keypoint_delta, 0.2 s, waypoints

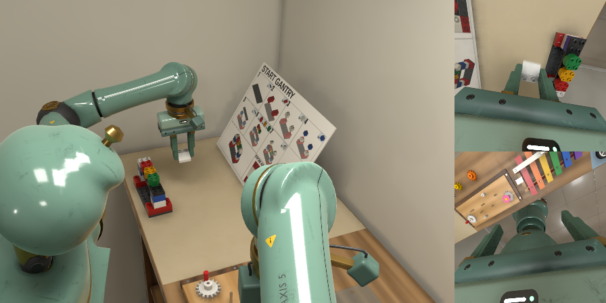R 62 503 366, 0 100 0, 10 0 -99, 110. L -108 689 1063, 2 100 2, -94 2 -33, 30. Base. Camera 821, 1 54 84, 100 -1 0

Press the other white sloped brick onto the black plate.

R500500500500500499500500499 L447509427525499505470501486 B500500499
